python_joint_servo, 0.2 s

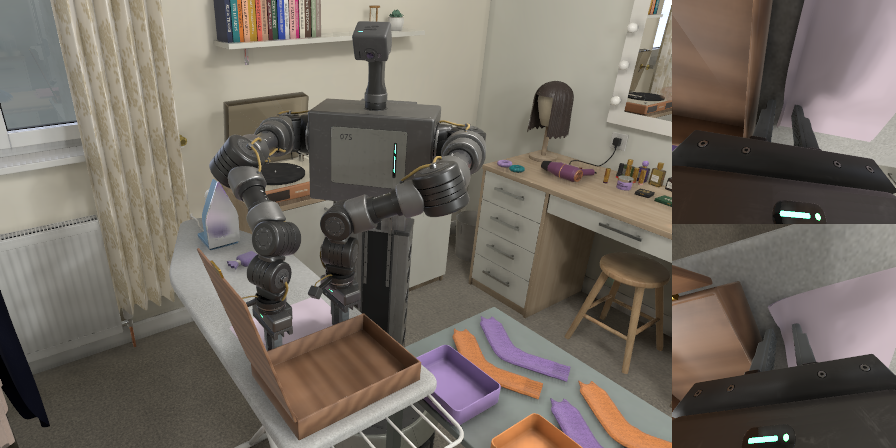R joints 98 1 -130 66 -56 22 -160, 615 -102 894, 0 0 -100, -65 -76 0, 24. L joints 95 0 -113 94 -66 3 143, 474 17 894, 0 0 -100, -65 -76 0, 24. Torso joints 769. Base. Camera 1491 307 1680, -86 -25 -43, -28 96 0
right.servo_j([1.704, 0.017, -2.263, 1.159, -0.972, 0.383, -2.794])
right.gripper.move(0.024)
left.servo_j([1.650, 0.003, -1.981, 1.642, -1.153, 0.052, 2.499])
left.gripper.move(0.024)
torso.move(0.769)
base.move(0.000, 0.000, 0.000)

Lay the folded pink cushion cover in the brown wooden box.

right.servo_j([1.705, 0.019, -2.262, 1.164, -0.973, 0.382, -2.793])
right.gripper.move(0.001)
left.servo_j([1.650, 0.002, -1.980, 1.644, -1.153, 0.052, 2.501])
left.gripper.move(0.000)
